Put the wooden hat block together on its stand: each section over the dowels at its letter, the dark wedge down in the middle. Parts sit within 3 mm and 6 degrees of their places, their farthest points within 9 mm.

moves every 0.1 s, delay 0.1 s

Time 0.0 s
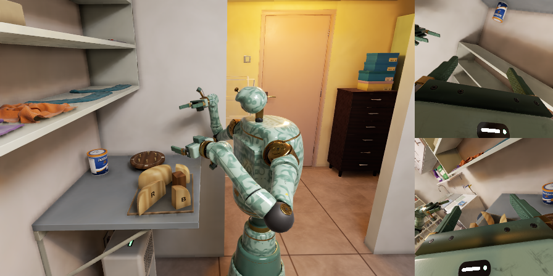C518 R468565615429507430431518571110e521630672 L474583504431507572429512431110e555615418

hold
R501498500 L501498500
R501494500e501494500 L501494500e499498502
R501488500e502489500 L501488500e499494503
R501483501e503484500 L501483501e500488503
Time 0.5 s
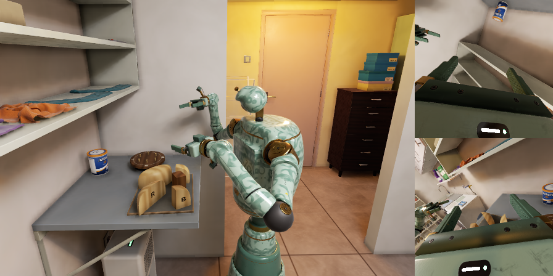C518 R468564615429507430431518571110e521629673 L474582504431507572429512431110e555614418

R501480501e503480501 L501479500e500484503
R501476500e502475503 L501475500e498482503
R500474500e501474503 L500475500e497482503
R500476500e502476502 L500476500e499481503
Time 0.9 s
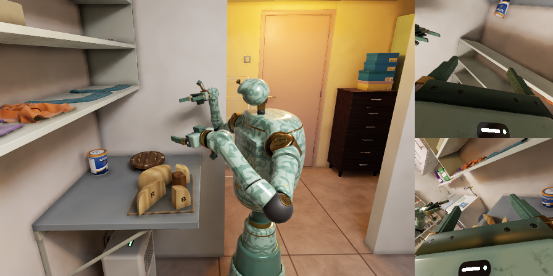C518 R469553616429507430431518571110e522620673 L474571504431507572429512431110e554608419

R500478500e503478501 L500478500e501480502
R501478500e502478501 L500478500e500480502
R501479500e502480500 L500480500e501482502
R500478500e502478501 L500479500e500481502
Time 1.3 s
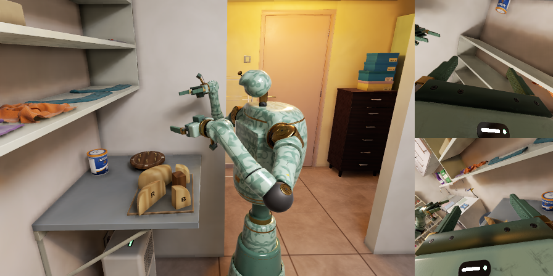C518 R469545616429507430431518570110e523609674 L474562504431507572429512431110e554599421

R500480500e502479501 L500479500e501481502
R500480500e502480500 L500479500e501481501
R500479500e501480500 L501480500e501481501
R500479500e501479500 L501479500e501481501
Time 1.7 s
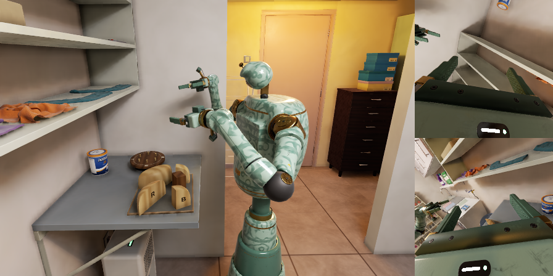C518 R469534616429507430431518571110e524599674 L474552504431507572429512431110e554590422

R500478500e501479501 L500478500e500480502
R500479500e502480500 L500479500e500481501
R501479500e501479500 L500479500e500481501
R501480499e501480500 L500480500e500481501
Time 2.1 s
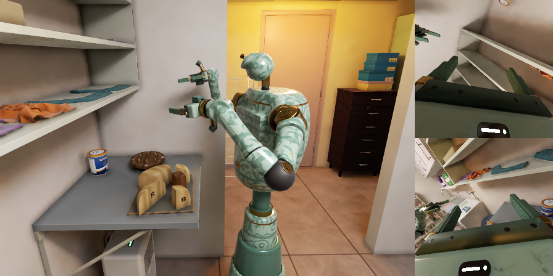C518 R468526616429507430431518571110e524590674 L474544504431507572429512431110e554581422

R500480499e501480500 L500480500e500482501
R500481500e501481500 L500481499e500482501
R500483500e502483499 L500483499e501484501
R500488500e503488498 L500488500e502487501
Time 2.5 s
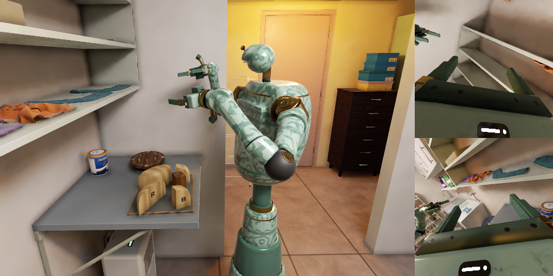C518 R468516616429507430431518571110e524581675 L474534504431507572429512431110e554573423

R500494500e502494498 L501494500e501493501
hold
L500499500
hold
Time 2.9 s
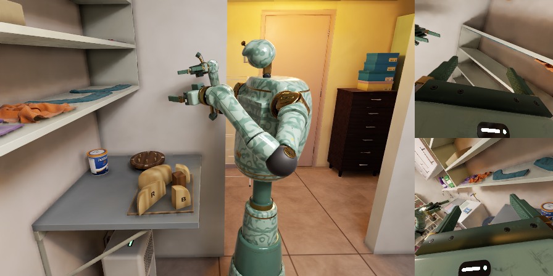C518 R468514615429507430431518571110e525578674 L474532504431507572429512431110e555570423

hold
hold
L503491497505500503470
R501499500 L505481494512501506500
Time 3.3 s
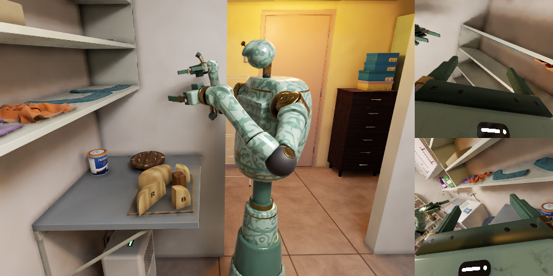C518 R468514616429507430431518571110e525578674 L474532504431506572429513431110e554570423

L509469488521502510500
L512459480529501514500
L515458467533498516500
L517462453534496516500
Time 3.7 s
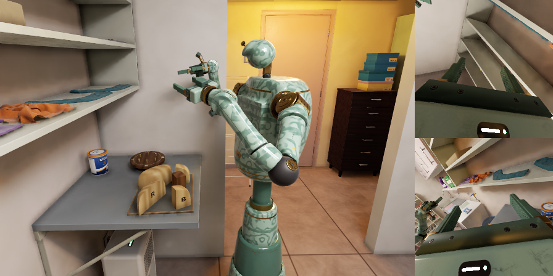C518 R468514615429507430431518571110e525578674 L477519498433476570425522437080e558579426

L518471444532493514500
L519481440530491513500e511541532
L521488439528491512500e508539536
L522493439527491511500e507532534
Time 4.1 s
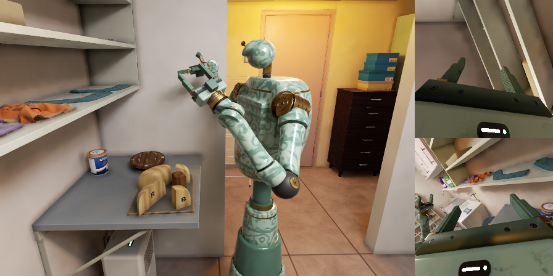C518 R468514615429507430431518571110e525578674 L486506471438431537426538445080e564597437

L524499440525490510500e508527532
L526505440523489508500e512522528
L528510442522488508500e517516520
L529514443521488508500
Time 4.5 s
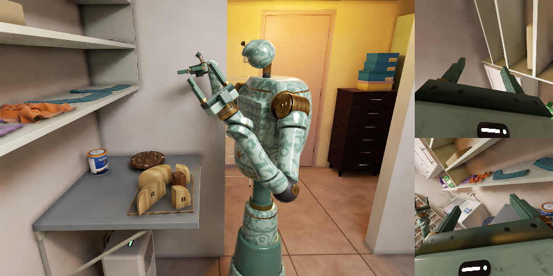C518 R468514616429507430431518571110e525578674 L496507445444417500429548449080e569609450

L530518445521488507500
L531521447520488506500
L533524450519488505500
L535527453519488504500
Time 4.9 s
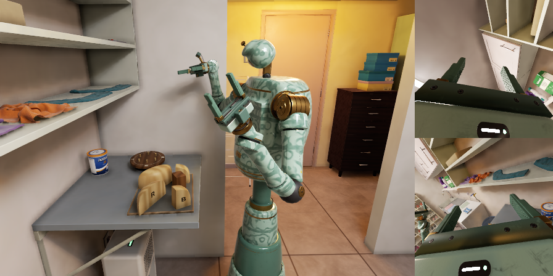C518 R468514615429507430431518571110e525578674 L507514424453417470433556451080e577614457

L536530455519487503500
L537532457519487503500e517506515
L537535461518487502500e517505516
L539537465518488501500e517505517
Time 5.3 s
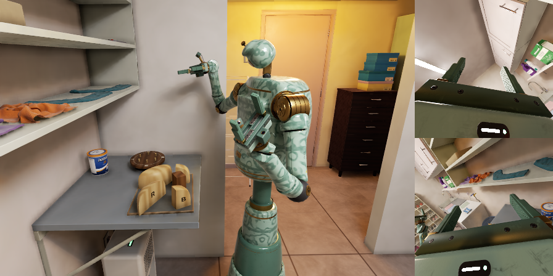C518 R468514615429507430431518571110e525578674 L525529401466430437440567457080e585617464

L540538468518488501500e516504517
L541540470518488501500e516503516
L542541473518488500500
L543541476518488500500
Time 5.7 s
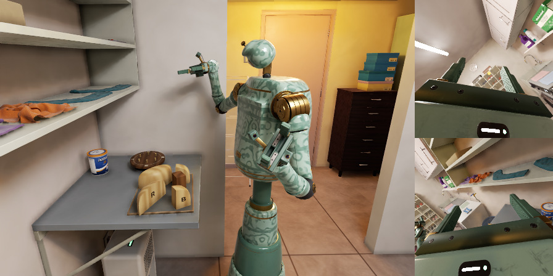C518 R468514616429507430431518571110e525578674 L540544389478447418446576465080e593619471

L545542480518489500500
L545542484517489499500
L546542487517490499500
L547543490518490500500
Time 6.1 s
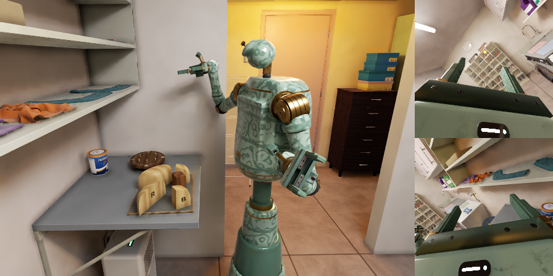C518 R468514616429507430431518571110e525578674 L562565379494473404453586479080e601619478

L547542494518490500500e520495514
L546542497519491500500
L547542500519492501500
L547542504519493503500
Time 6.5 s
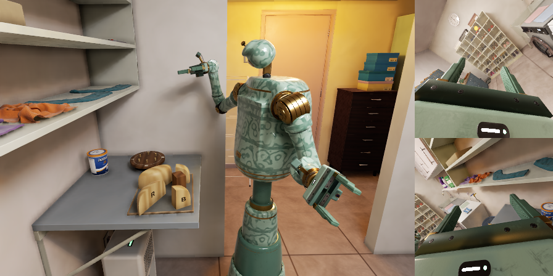C518 R468514615429507430431518571110e525578674 L580581376506497400455589495080e610617485

L546542508519494505500
L544542511520495507500
L541543516521495512500
L538545520522494516500
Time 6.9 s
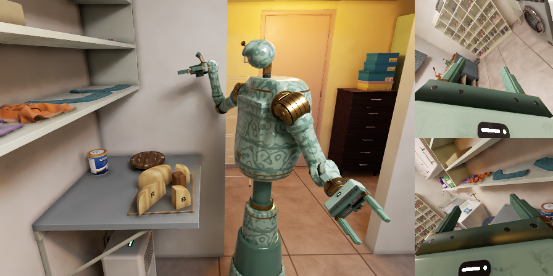C518 R468514616429507430431518571110e525578674 L601600379514527405449584516080e619613493

L534546525522493521500e518488517
L529544529521491525500e515488518
L526539533520487527500e508491517
L524534535519483527500e504494515
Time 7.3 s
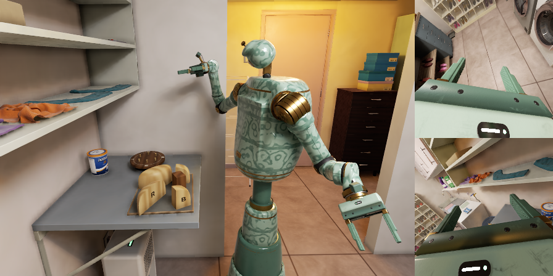C518 R468514615429507430431518571110e525578674 L617620390510560421424557533080e627608501

L523530536518479525500e503495514
L523525536517477523500
L524519535515476519500
L522514531512478514500
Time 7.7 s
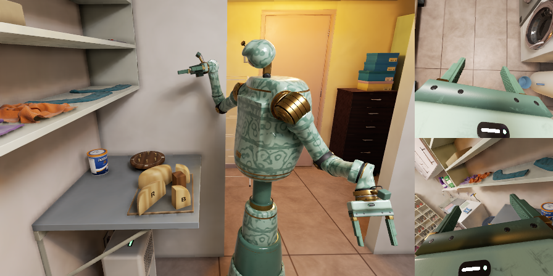C518 R468514616429507430431518571110e525578674 L628633406504582442402516515080e628606508

L517509522509484508500
L510505513506491505500
L504502506503496502500
hold
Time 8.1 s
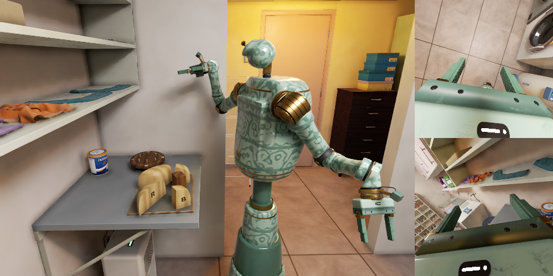C518 R468514616429507430431518571110e525578674 L636637417504590456401500490080e630603511

hold
hold
Le504497500
Le513488502
L500500499e520481503
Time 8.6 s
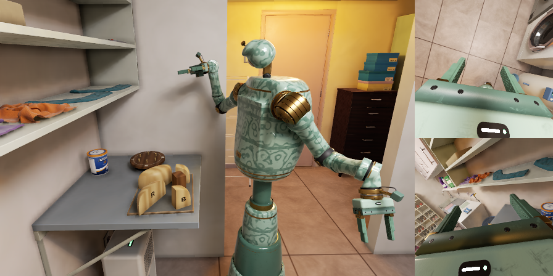C518 R468514616429507430431518571110e525578674 L636637417505590456401500490080e631602511

Le520480502
L500500500500500501500
hold
hold
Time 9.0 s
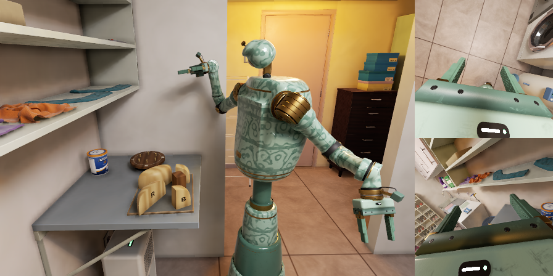C518 R469514616429507430431518571110e525578674 L636637417505590456401500489080e638596512

B500500499
B500500494
L500500500 B500500486
B500500477
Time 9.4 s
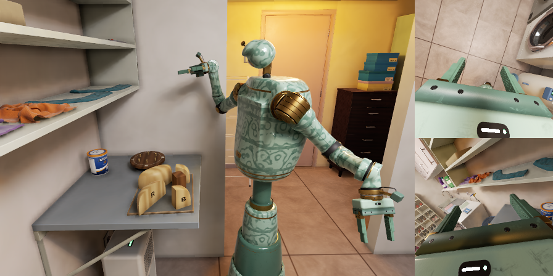C518 R469514616429507430432518571110e526578674 L635637416504590456400500490080e638596512

B500500469
B500500461
B500500453
B500500446
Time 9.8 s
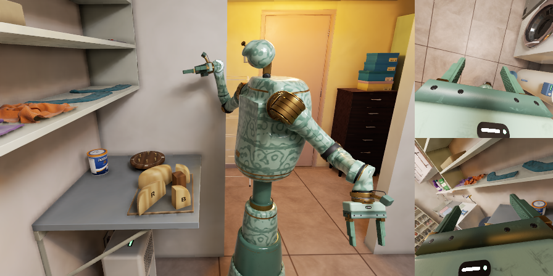C518 R474514624424507436437518576110e537578678 L625637412501590456400500498080e634596506

B500500440
B500500435
B500500431
B500500426
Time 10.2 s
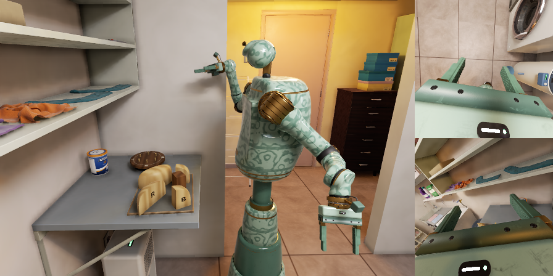C518 R490514642412507452454518587110e561578682 L596637404492590457402500518080e625596495

B500500423
B500500421
B500500420
B500500420
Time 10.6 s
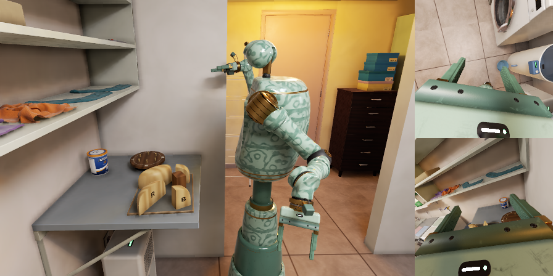C518 R514514659404507474476518595110e592578681 L561637403482590460408500540080e610596485

B500500422
B500500423
B500500425
B500500429
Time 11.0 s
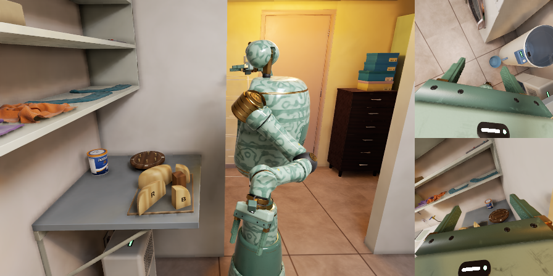C518 R538514669400507495496518598110e623578672 L529637409474590465419500559080e593596477

B500500434
B500500440
B500500446
B500500452
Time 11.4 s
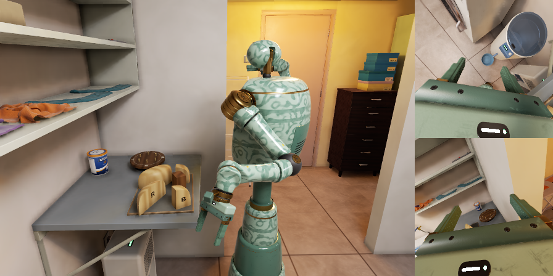C518 R567514673402507519520518596110e647578659 L497637423467590472435500576080e577596475

B500500459
B500500467
B500500476
B500500485
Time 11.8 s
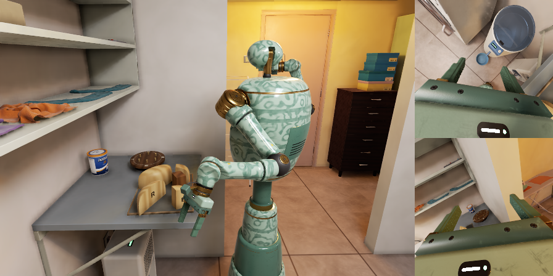C518 R581514673405507530531518593110e660578649 L482637433464590476445500583080e567596475

B500500493
B502499499
B506495500
B511491500
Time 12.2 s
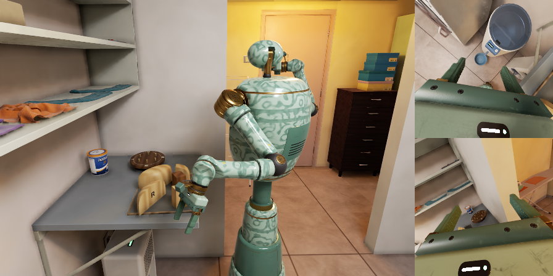C518 R586514673406507534535518592110e663578647 L478637437463590477448500585080e565596475

B515488500
B520484500
B524480500
B528477500
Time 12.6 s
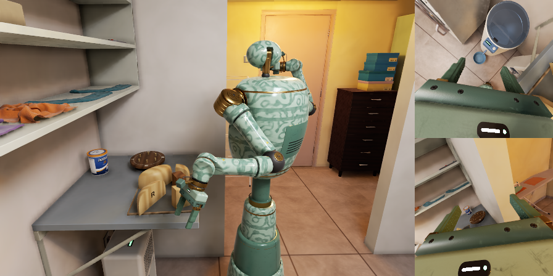C518 R586514679406507534535518592110e663578655 L478637443462590477448500586080e565596484

B531475500
B534473500
B537471500
B539469500
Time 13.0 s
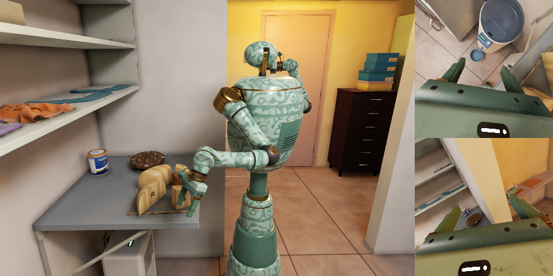C518 R586514698406507534535518592110e662578672 L477637462462590477448500586080e564596501

B540468500
B540468500
B540468500
B539468499
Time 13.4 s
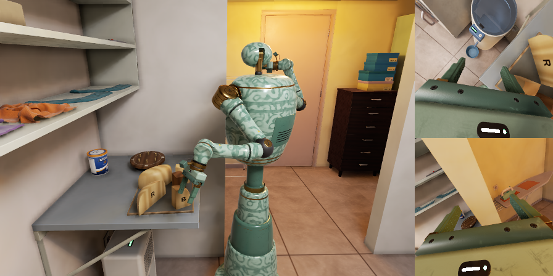C518 R585514719406507534535518592110e662578695 L476637482463590477448500586080e563596524

B538469499
B537470500
B535472500
B532474500
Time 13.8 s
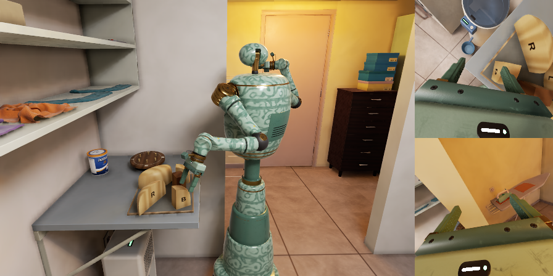C518 R584514743406507534535518592110e661578717 L476637507462590477448500586080e563596546

B529477500
B525480500
B521483500
B517487500
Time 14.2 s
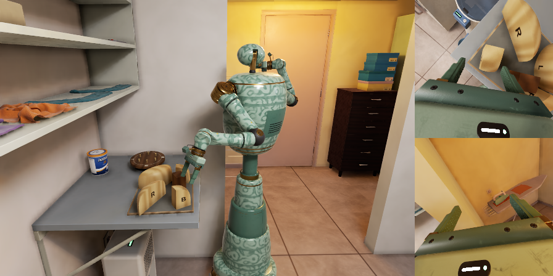C518 R584514761406507534535518592110e661578734 L475637524462590477448500586080e562596563

B512491500
B507494500
hold
hold
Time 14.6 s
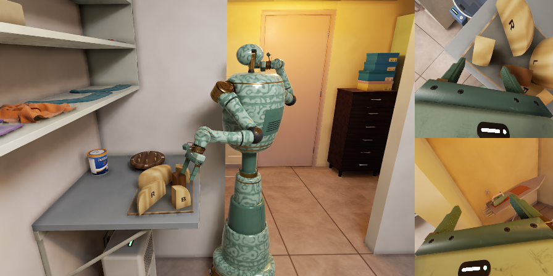C518 R583514768406507534535518592110e661578741 L475637532463590477448500586080e562596570

hold
hold
hold
hold
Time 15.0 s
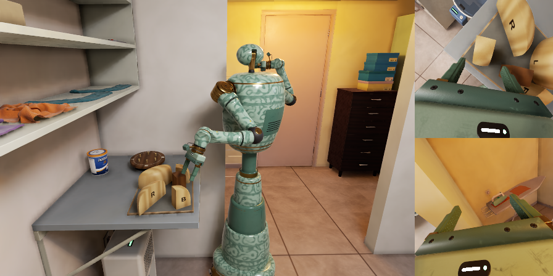C518 R584514767406507534535518592110e661578741 L475637531462590477448500586080e562596570

hold
hold
hold
Le495510508
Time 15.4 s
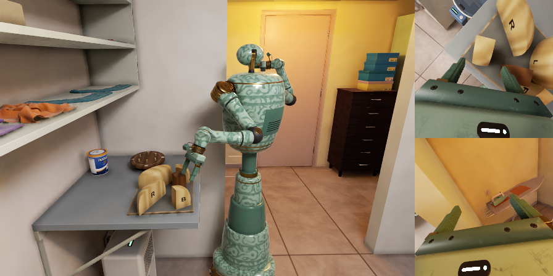C518 R584514767406507534535518592110e661578741 L475637531462590477448500586080e562596570

Le490519516
L500500500e487521518
Le489516514
hold
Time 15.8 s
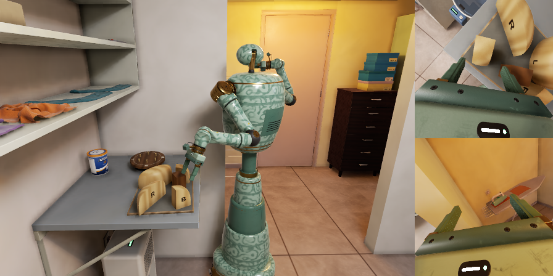C518 R584514767406507534535518592110e661578741 L475637531462590478449500586080e559602575

hold
hold
hold
hold
L495507496
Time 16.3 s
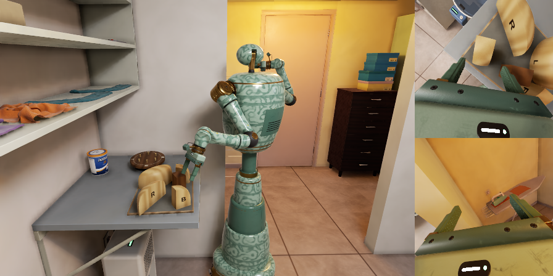C518 R584514767406507534535518592110e661578741 L475637531462590478448500586080e557604577

L490517491
L485527488500499499500
L482535487
L482538488e477513503
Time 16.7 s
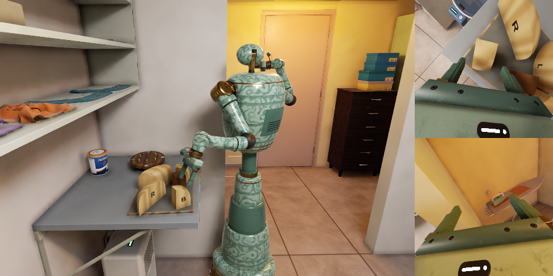C518 R584514767406507534535518592110e661578741 L471644528463590478448500585080e553606576

L484536490499500500500e478512504
L488528493
L493518495
L496510497
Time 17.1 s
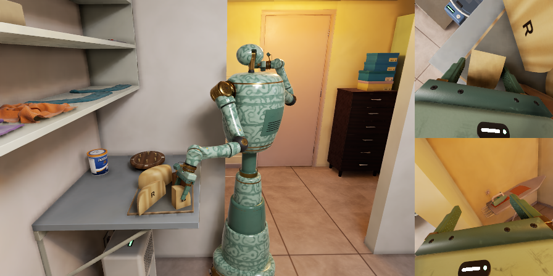C518 R584514767406507534535518592110e661578741 L464660524464590477448501585080e544611577

L498505498
hold
L500501500
L500500500500500500461
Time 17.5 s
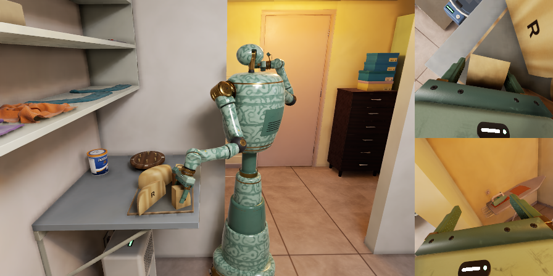C518 R584514767406507534535518592110e661578741 L463663523464590477448501585080e542611577

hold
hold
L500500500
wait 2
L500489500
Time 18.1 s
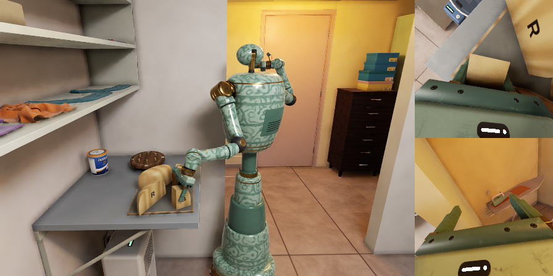C518 R584514767406507534535518592110e661578741 L463663523464590477448501585053e542611577

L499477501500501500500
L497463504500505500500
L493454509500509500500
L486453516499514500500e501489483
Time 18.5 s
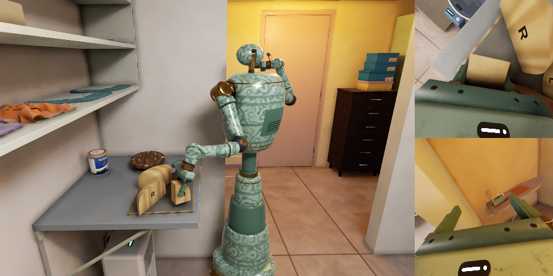C518 R584514767406507534535518592110e661578741 L462654524463590478451501587053e544609574

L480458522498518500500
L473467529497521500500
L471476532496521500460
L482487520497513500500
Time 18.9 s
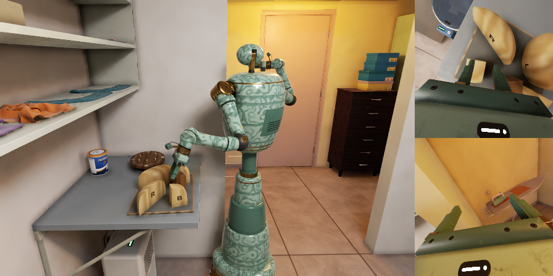C518 R584514767406507534535518592110e661578741 L454636533458590485474504597041e542604566

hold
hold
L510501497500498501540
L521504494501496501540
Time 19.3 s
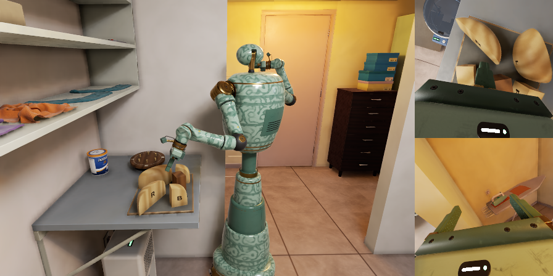C518 R584514767406507534535518592110e661578741 L450632538457589488485507599000e540603564

L533508490502493502540
L541511487503490504540
L538512487503490504537e528503527
L528512489502492503500
